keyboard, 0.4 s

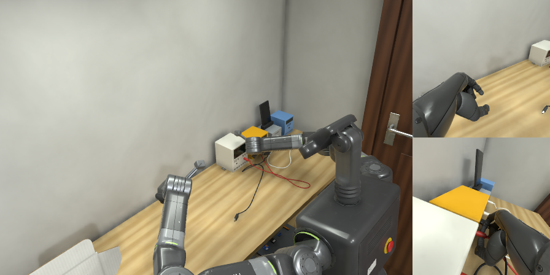R 179 985 1443, -13 91 39, 70 -19 68, 3, tips 17 34 105, 19 59 108, 7 45 63, -10 43 56, -22 42 51. L -144 781 905, 22 92 32, 69 8 -72, 14, tips 15 -26 125, 15 -68 126, 6 -43 74, -10 -40 66, -21 -39 60. Base. Camera 1012, -4 52 86, 100 7 0

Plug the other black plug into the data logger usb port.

R> d4 r30 s4 z3 thumb 0 -1 1 index -1 2 0 middle 0 -1 5 ring 0 -2 3 little 0 -1 2 L> x1
